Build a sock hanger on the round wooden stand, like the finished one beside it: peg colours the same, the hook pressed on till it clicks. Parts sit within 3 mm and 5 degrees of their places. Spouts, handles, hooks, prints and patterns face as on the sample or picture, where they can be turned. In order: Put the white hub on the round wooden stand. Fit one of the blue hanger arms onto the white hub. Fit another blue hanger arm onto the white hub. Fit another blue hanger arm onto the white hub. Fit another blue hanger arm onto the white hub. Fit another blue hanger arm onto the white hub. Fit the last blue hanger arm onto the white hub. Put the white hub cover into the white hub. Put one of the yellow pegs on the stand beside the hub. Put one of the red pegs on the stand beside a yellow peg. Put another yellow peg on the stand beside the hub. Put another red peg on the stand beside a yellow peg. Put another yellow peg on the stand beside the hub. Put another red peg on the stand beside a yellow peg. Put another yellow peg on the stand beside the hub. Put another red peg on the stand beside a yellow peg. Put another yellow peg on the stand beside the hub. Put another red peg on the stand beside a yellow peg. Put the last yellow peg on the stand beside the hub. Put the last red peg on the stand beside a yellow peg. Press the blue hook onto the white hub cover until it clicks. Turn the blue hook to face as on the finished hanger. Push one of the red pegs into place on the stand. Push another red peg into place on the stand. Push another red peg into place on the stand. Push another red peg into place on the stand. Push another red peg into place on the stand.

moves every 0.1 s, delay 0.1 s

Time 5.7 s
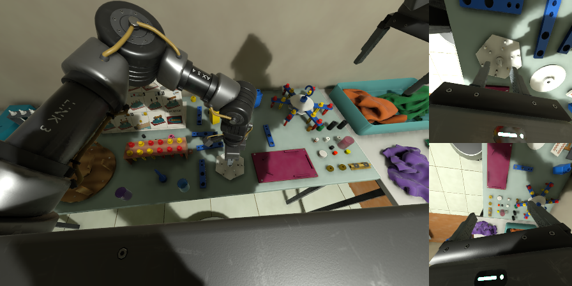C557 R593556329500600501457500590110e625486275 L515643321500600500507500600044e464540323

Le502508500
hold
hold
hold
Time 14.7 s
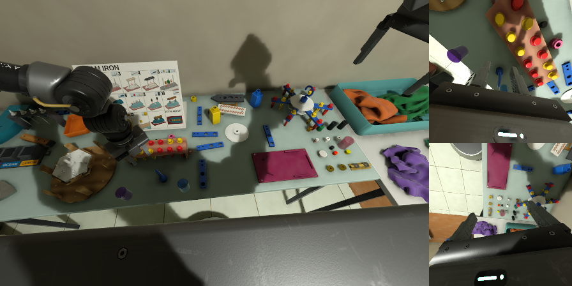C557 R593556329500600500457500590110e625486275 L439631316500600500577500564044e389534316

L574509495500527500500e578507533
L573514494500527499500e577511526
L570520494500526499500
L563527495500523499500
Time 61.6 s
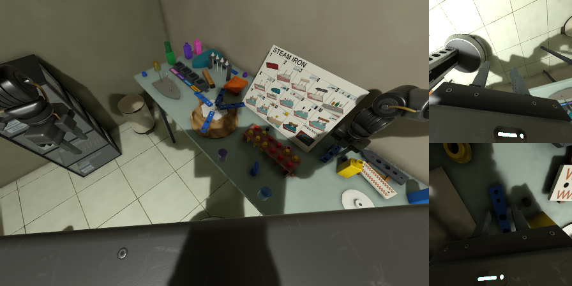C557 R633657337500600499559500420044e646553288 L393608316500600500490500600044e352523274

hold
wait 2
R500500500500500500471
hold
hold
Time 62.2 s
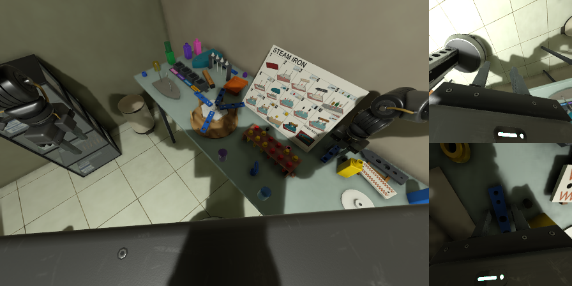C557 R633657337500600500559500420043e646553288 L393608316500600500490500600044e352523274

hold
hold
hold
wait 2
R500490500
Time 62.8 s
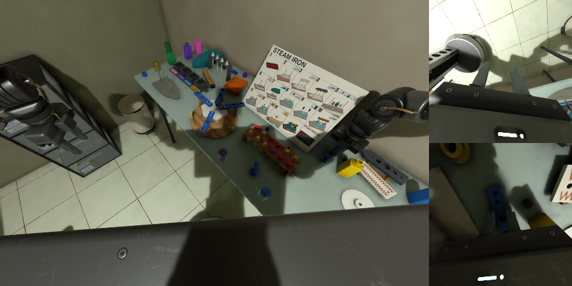C557 R633657337500600500559500420023e646553288 L393608316500600500490500600044e352523274

R499478499500499500500
R495463498
R491454496500497500500e506480488
R482445493500494500500e506478487
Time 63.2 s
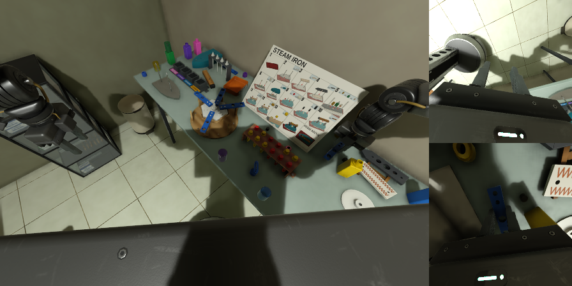C557 R630643336500600500562500421023e648548285 L393607316500600500490500600044e352523274

R474442489500491500500e504478489
R466443486499490500500e502480493
R463447485499489500500e498475499
R465461485499489500500e496477502
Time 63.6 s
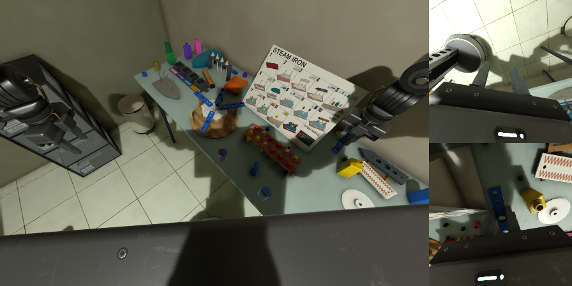C557 R620624332500600501570500429023e649540281 L393607316500600500490500600044e352523274

R469474488499490500500e495480505
R472487494499490500500e492484511
R472495502499490501500e488486518
R463500512500486501500e481485529
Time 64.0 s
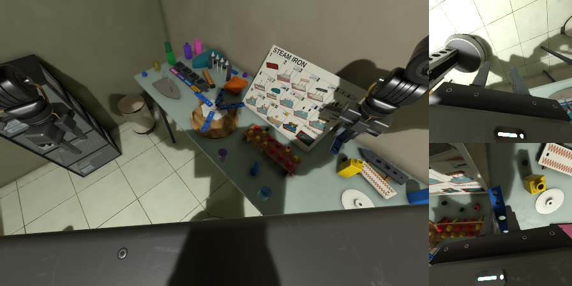C557 R609617329500600500579500439023e646533285 L393607316500600500490500600044e352523274

R453502519500481500500
R443503524500477500500
R438506527500475500500
R436508528500475501500
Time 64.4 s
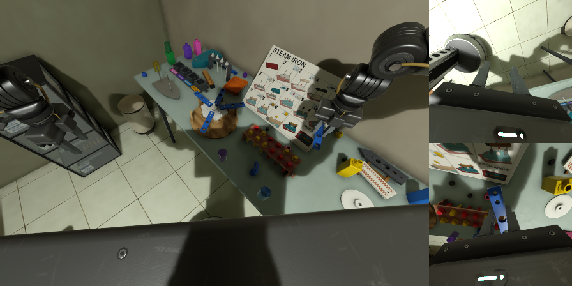C557 R589619337501600500593499463023e633529303 L393608316500600500490500600044e352523274

R436510528500474501500e447496548
R436510528500474501500e444497544
R436510529501474500500e443501540
R436510529501475500500e442508536
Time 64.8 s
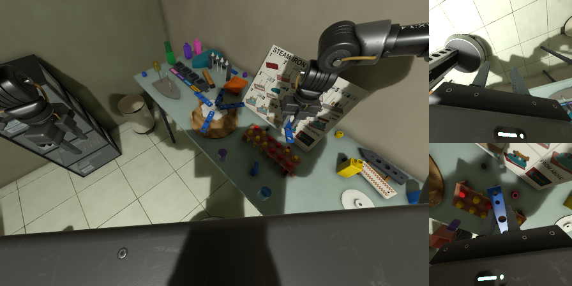C557 R564622348500600500600500497023e611528320 L393607316500600500490500600044e352523274

R436510528501475501500e439510532
R437510528500474501500e437508527
R437510528500474501500
R436510528501474500500
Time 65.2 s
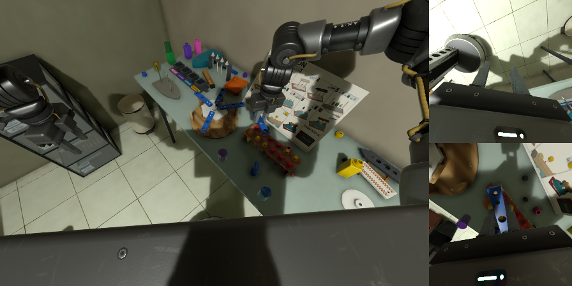C557 R540626359500600499595500531023e587531332 L393608316500600500490500600044e352523274

R437510528501475500500
R442511526501477500500
R450511523501480501500
R465512516501485501500
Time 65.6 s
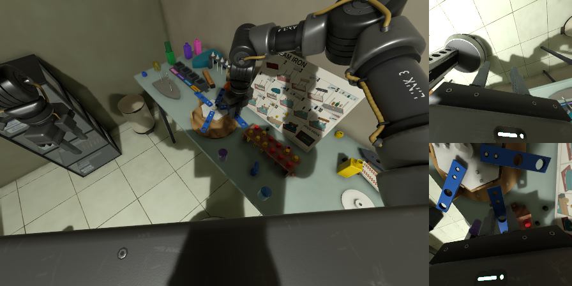C557 R517631369500600499581500558023e562535335 L394608316501600500490500600044e353523274

R480512510501491500500
R493510504500496500500
R498505502
hold
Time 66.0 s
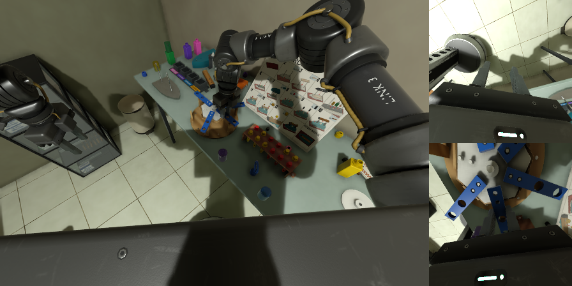C557 R511634372500600500576500565023e555538336 L393608316500600500490500600044e352523274

hold
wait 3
R501504500500501500500
R501508500500502500500
R500511500
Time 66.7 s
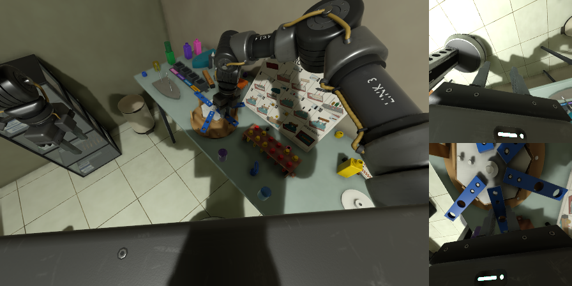C557 R512635372500600500576500565023e555540336 L393608316501600500490500600044e352523274

R500510500
R500507500
hold
hold
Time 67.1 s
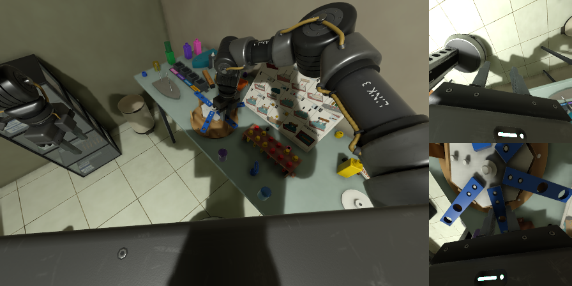C557 R512639372500600500577500564023e554542336 L393608316501600500490500600044e352523274

hold
R500500500500500500521
hold
hold
hold
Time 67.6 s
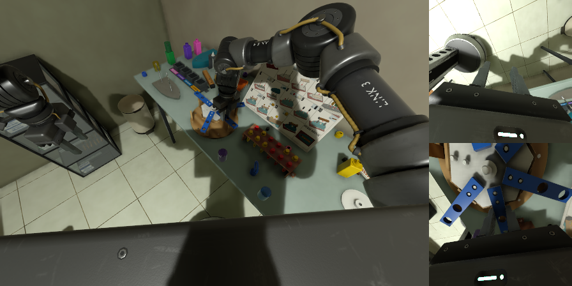C557 R512639372500600500577500564037e554542336 L393608316501600500490500600044e352523274

hold
hold
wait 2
R501491498
R502481495
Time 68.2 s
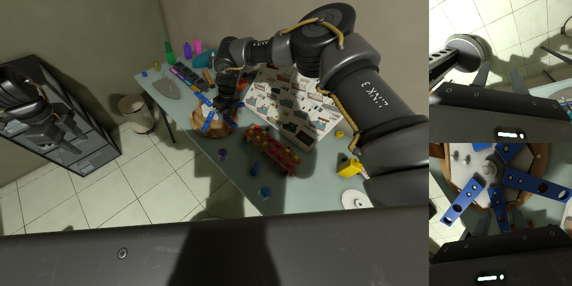C557 R512637372500600500577500564044e554541336 L393608316501600500490500600044e352523274

R506472482
R510471466e529471497
R515473448
R518476437
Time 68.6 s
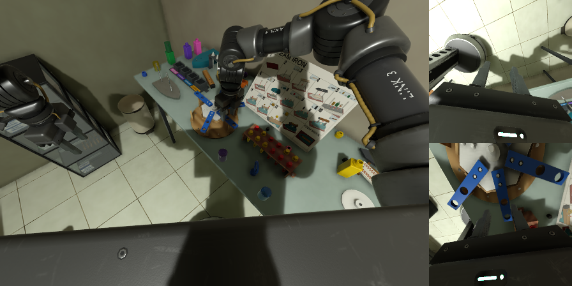C557 R515628361500600500577500564044e564531335 L393608316501600500490500600044e352523274

R520477431
R520478431
R519480435500500499500e523480492
R517483441e515481492
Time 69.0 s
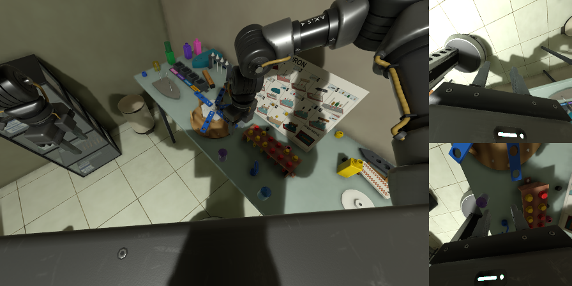C557 R523619333500600501577499564044e577524332 L393608316501600500490500600044e352523274

R513487455e509485494
R509491469e506491496
R505495484e503495498
hold
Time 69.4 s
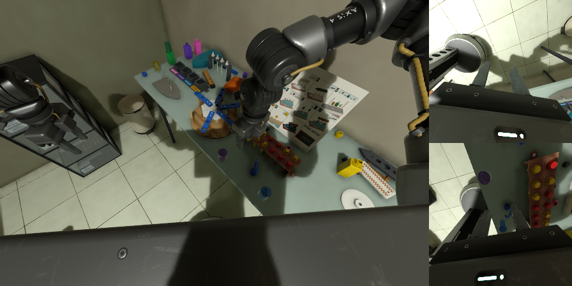C557 R526615322500600501577499564044e580519330 L393608316501600500490500600044e352523274

hold
hold
B500500504
B500500516
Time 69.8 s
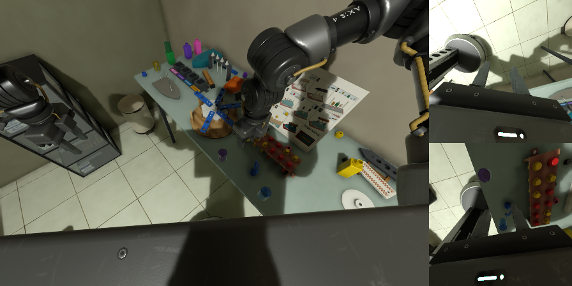C557 R526615322500600501577499564044e580519330 L393608316500600500490500600044e352523274

B500500533
R498500499 L498500499 B500500548
L497501498 B500500561
B500500569
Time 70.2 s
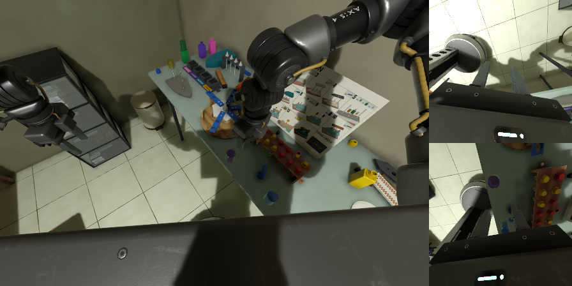C557 R526615322500600500577499564044e583519328 L393608316500600500490500600044e354523277

R499499500 L499500498 B500500572
B500500569
B500500562
B500500552
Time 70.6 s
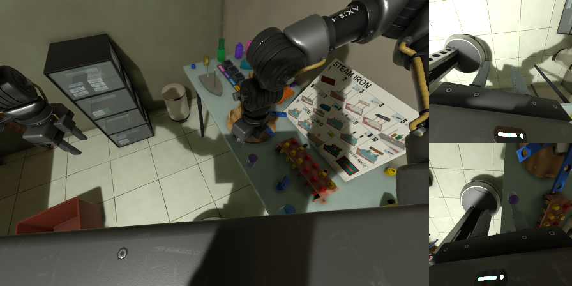C557 R526615322500600500577499564044e580519330 L393608315501600500490500600044e352523273

L501500501 B500500538
B500500521
R502501500 L502499501 B502500506
R503501500 L503499501 B507500499
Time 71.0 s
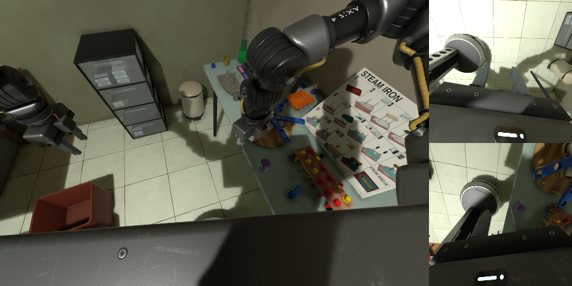C557 R526615322501600501577499564044e580519330 L393608316501600500490500600044e352523274

B514500498
B523500499
B531500500
B538500500
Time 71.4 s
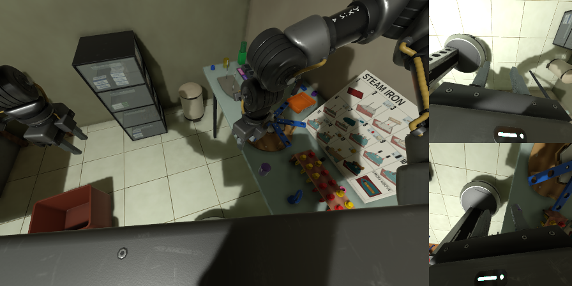C557 R526615322500600501577499564044e580519329 L393608316501600500490500600044e353523272

B545500500
B551500500
B556500500
B561500499
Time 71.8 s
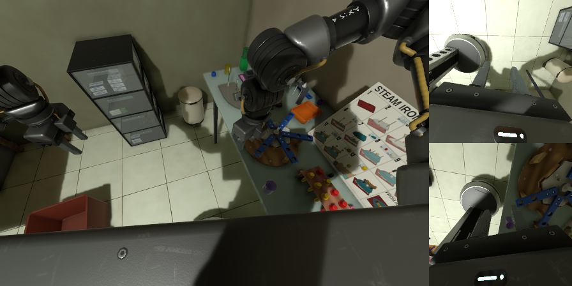C557 R526615322500600501577499564044e580519331 L393607316500600500490500600044e352523274

B567500499
B570500499
B572500500
B574500500
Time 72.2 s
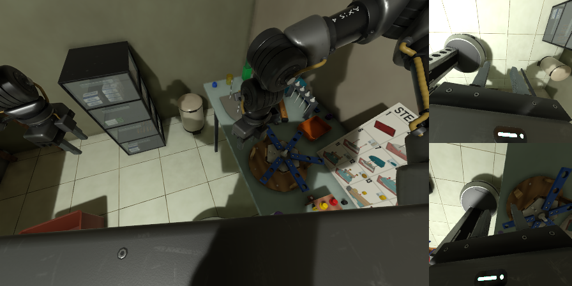C557 R526615322500600501577499564044e580519330 L393608316501600500490500600044e352523274

B574500500
B574500499
B573500499
B572500499
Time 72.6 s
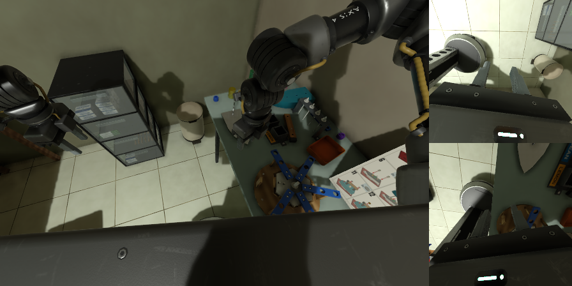C557 R526615322500600500577499564044e580519326 L393608316501600500490500600044e353523270

B569500500
B566500500
B560500500
B556500499
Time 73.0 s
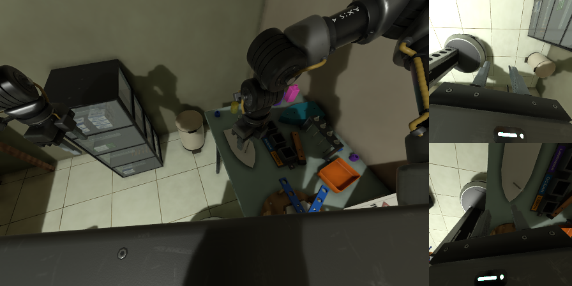C557 R526615322500600500577500564044e580519329 L393608316501600500490500600044e352523273

B550500499
B543500500
B537500500
B529500500
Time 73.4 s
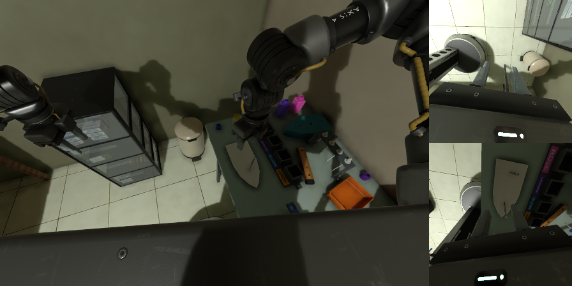C557 R526615322500600500577500564044e580519329 L393608316501600500490500600044e352523273

B521500500
B513500500
hold
B501500496
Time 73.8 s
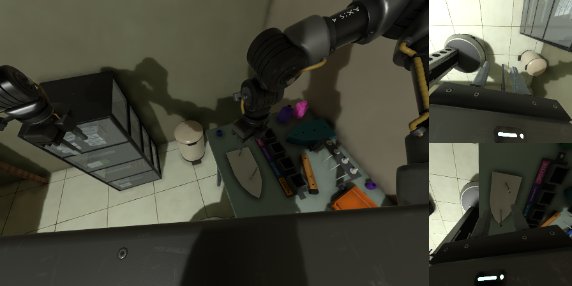C557 R526615322500600500577500564044e580519330 L393608316501600500490500600044e352523273

B499500489
B500500480
B500500472
L502500502 B500500465
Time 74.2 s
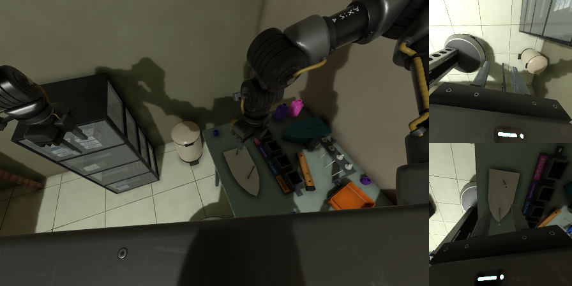C557 R526615322500600501577499564044e580519330 L394608316501600500490500600044e353523274

B500500458
R501499499 L501499500 B500500451
L501499500 B500500445
B500500438
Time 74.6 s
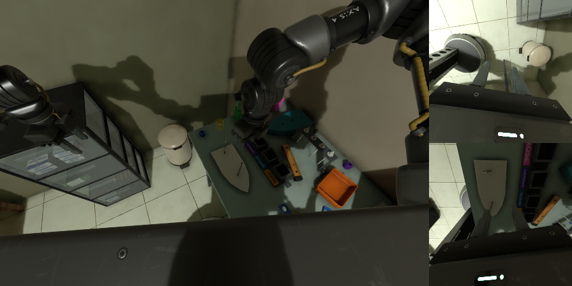C557 R526615322500600501577499564044e580519330 L394608316501600500490500600044e353523274

R502500500 B500500433
B500500427
R502500500500501500500 B500500424
L501499500 B500500420
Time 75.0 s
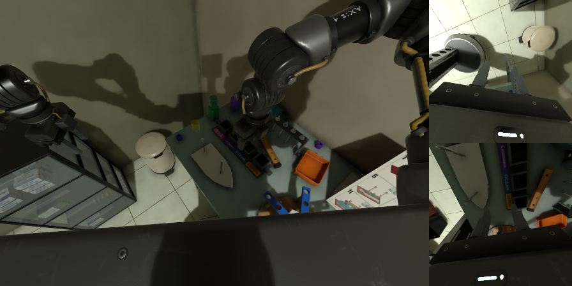C557 R526615322500600500577499564044e580519330 L394608316501600500490500600044e353523274

R500500499 B500500417
B500500416
B500500413
B500500414
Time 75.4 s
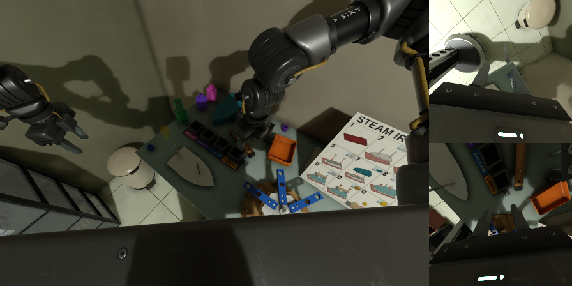C557 R526615322500600500578499563044e580519330 L394608316501600500490500600044e353523274

B500500413
B500500415
B500500417
B500500418
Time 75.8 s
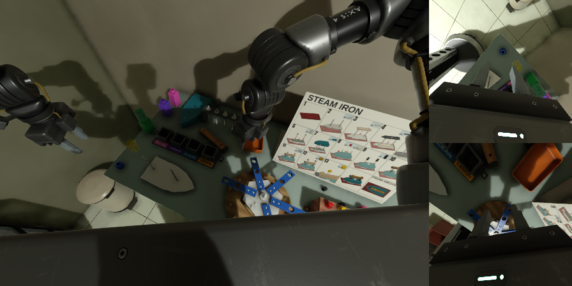C557 R526615322500600500578499563044e577519332 L394607316501600500490500600044e351523270

B500500422
B500500425
B500500431
L500500499 B500500436
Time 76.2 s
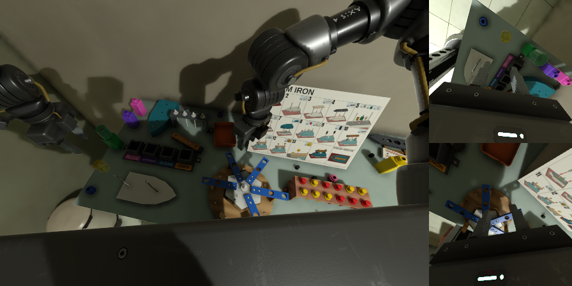C557 R526615322500600500578499563044e580519330 L394607316500600500490500600044e353523274

B500500441
B500500448
L499500499 B500500454
R499500500 B500500462
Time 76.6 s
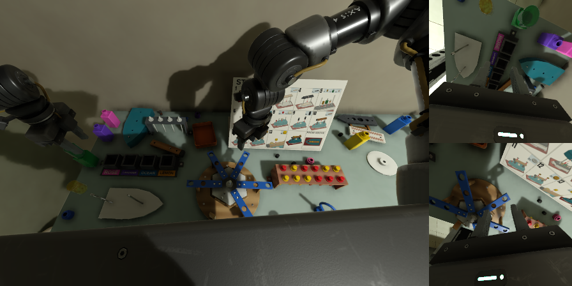C557 R526615322500600500578499563044e580519330 L394608316500600500490500600044e353523274

B500500469
B500500477
R499500500500499500500 L499500499 B500500485
L499500499 B500500493
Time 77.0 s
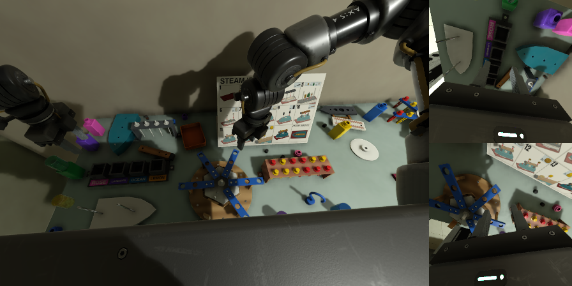C557 R526615322500600500577500564044e580519330 L394608316500600500490500600044e352523274

hold
hold
hold
hold
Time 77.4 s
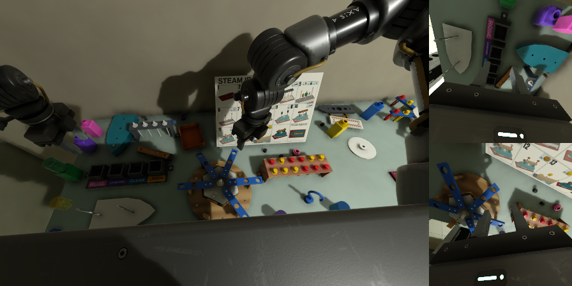C557 R526615322500600500577499564044e580520330 L394608316501600500490500600044e353523274

R510499501 L505502508
R520498502 L510504517
R537496504 L518507531
R549495506 L525510541
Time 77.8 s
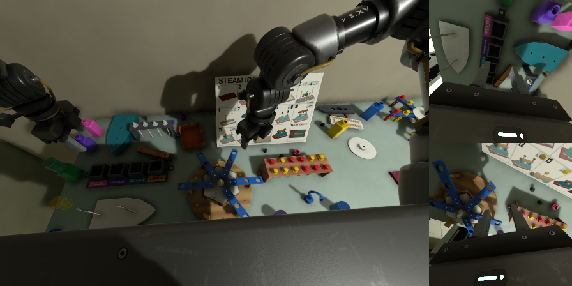C557 R533615323500600501577499564044e588519329 L397609322501600500490500600044e356522280

R560493507 L531512550500499500500
R565493507e566499469 L533513555e541500551
R568492507e566500463 L533514557
R567492506e563503459 L533514557501499500500
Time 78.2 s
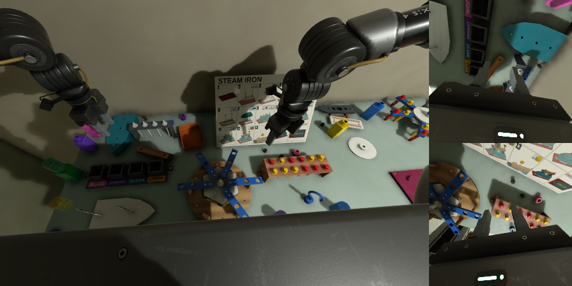C557 R556612325500600500577500564044e612519317 L408614342501600499489501599044e371522299

R567492506e559507457 L533515557
R565492506e550503456 L532517556
R560493507e539499459 L531523554501499501500
R552494506e531501464 L528531551
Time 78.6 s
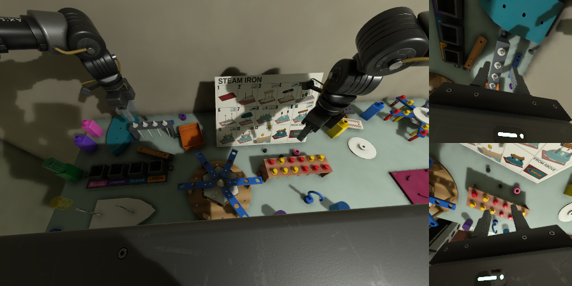C557 R581609328500600500577500564044e632521300 L421621363500600499488501599044e390528315

R538495504e522504474 L524540544
R525497503e513504484 L519546536
R512498502 L513548524
L507545515
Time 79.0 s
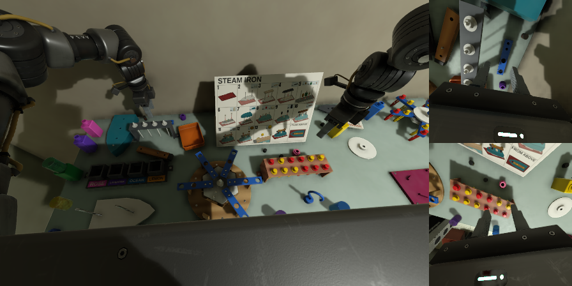C557 R593608329500600500577500564044e638522292 L429637377500600499488501599044e408542324

L502536507
L500525503e506523502
L499513501e500516500
Le499507500
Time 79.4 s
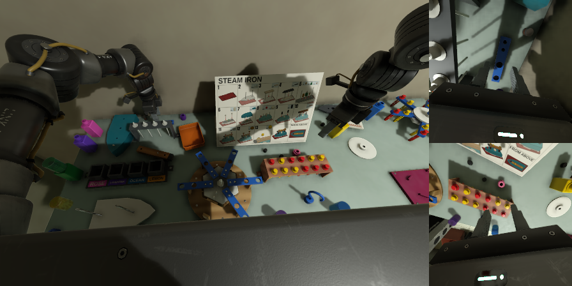C557 R593608329500600500577499564044e638522293 L430648379500600500488500599044e413551326

hold
hold
hold
hold
L500505499
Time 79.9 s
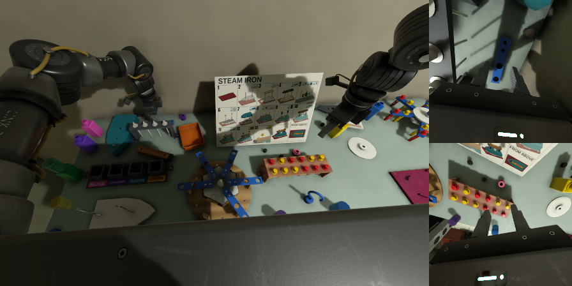C557 R593608329500600500577499564044e638522293 L430648379500600500488500599044e412552326

L501512499499500499500
L501518499
L500519500
L500517500
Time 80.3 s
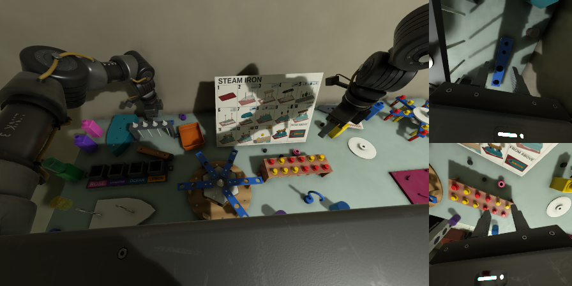C557 R593608329500600500577499564044e638522293 L430654379501600499488501599044e414556326

L500512500
hold
hold
hold
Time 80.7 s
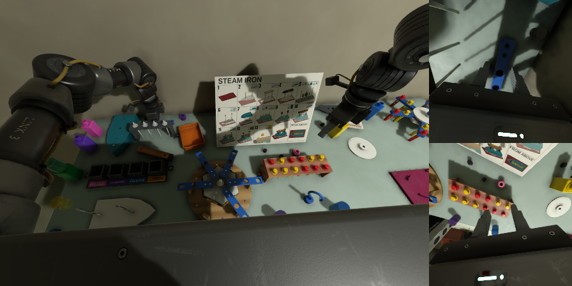C557 R593608329500600500577499564044e638522293 L430657379501600499488501599044e415559326

hold
hold
L499500500500500500471
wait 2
L500500500
hold
